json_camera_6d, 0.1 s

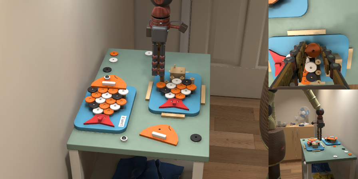R 90 -80 1571, 0 84 55, 15 -54 83, 34. Base. Camera 1669, -2 -84 -55
{"arm": {"position": [0.090, -0.080, 1.571], "rotation": [-0.989, -0.078, 0.126, 0.148, -0.545, 0.825], "gripper": 0.034}, "base": [0.000, 0.000, 0.000]}

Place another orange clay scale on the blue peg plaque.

{"arm": {"position": [0.115, -0.068, 1.564], "rotation": [-0.989, -0.071, 0.131, 0.148, -0.543, 0.827], "gripper": 0.029}, "base": [0.000, 0.000, 0.000]}
